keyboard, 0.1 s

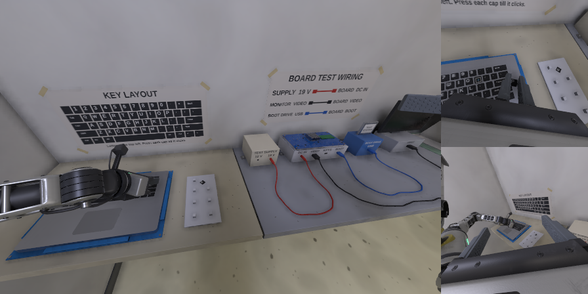R 220 55 135, -87 7 49, 50 11 86, 110. L -229 374 342, 21 69 70, 96 0 -29, 15. Base. Camera 438, 0 57 82, 100 0 0

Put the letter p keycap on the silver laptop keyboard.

L> a17 f2 w5 q5 x3
